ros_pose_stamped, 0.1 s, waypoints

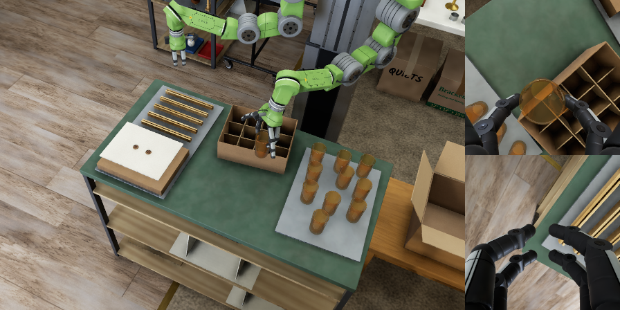R 268 -616 147, 0 0 -100, 81 59 0, 15, tips 19 -15 146, 18 15 147, -18 15 146, -18 -15 147. L 584 -99 226, 28 -20 -94, -58 -82 0, 126, tips 18 98 131, 18 -104 128, -18 -34 149, -18 34 149. Base. Camera 1588 208 1482, -56 -23 -79, -42 91 3
right_pose: {position: {x: 0.2679, y: -0.6164, z: 0.1473}, orientation: {x: -0.453, y: -0.891, z: -0.001, w: 0.001}}
right_gripper: {position: 0.0148}
right_thumb: {thumb_x: 0.0187, thumb_y: -0.0154, thumb_z: 0.1464}
right_index: {index_x: 0.0184, index_y: 0.0154, index_z: 0.1468}
right_middle: {middle_x: -0.0184, middle_y: 0.0152, middle_z: 0.1462}
right_ring: {ring_x: -0.0184, ring_y: -0.0152, ring_z: 0.1467}
left_pose: {position: {x: 0.5841, y: -0.0989, z: 0.2261}, orientation: {x: 0.938, y: -0.298, z: 0.166, w: 0.051}}
left_gripper: {position: 0.1261}
left_thumb: {thumb_x: 0.0184, thumb_y: 0.0982, thumb_z: 0.1309}
left_index: {index_x: 0.0184, index_y: -0.1036, index_z: 0.1280}
left_middle: {middle_x: -0.0184, middle_y: -0.0337, middle_z: 0.1486}
left_ring: {ring_x: -0.0184, ring_y: 0.0339, ring_z: 0.1486}
base: {forward: 0.0000, left: 0.0000, turn_left: 0.000}

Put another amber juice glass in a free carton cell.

right_pose: {position: {x: 0.2682, y: -0.6160, z: 0.1471}, orientation: {x: -0.451, y: -0.893, z: -0.001, w: 0.001}}
right_gripper: {position: 0.0145}
right_thumb: {thumb_x: 0.0187, thumb_y: -0.0155, thumb_z: 0.1464}
right_index: {index_x: 0.0184, index_y: 0.0158, index_z: 0.1468}
right_middle: {middle_x: -0.0184, middle_y: 0.0160, middle_z: 0.1462}
right_ring: {ring_x: -0.0184, ring_y: -0.0153, ring_z: 0.1467}
left_pose: {position: {x: 0.5493, y: -0.1608, z: 0.2200}, orientation: {x: 0.942, y: -0.286, z: 0.165, w: 0.051}}
left_thumb: {thumb_x: 0.0184, thumb_y: 0.0985, thumb_z: 0.1304}
left_index: {index_x: 0.0184, index_y: -0.1036, index_z: 0.1281}
left_middle: {middle_x: -0.0184, middle_y: -0.0169, middle_z: 0.1456}
left_ring: {ring_x: -0.0184, ring_y: 0.0174, ring_z: 0.1457}
base: {forward: 0.0003, left: -0.0003, turn_left: 0.001}
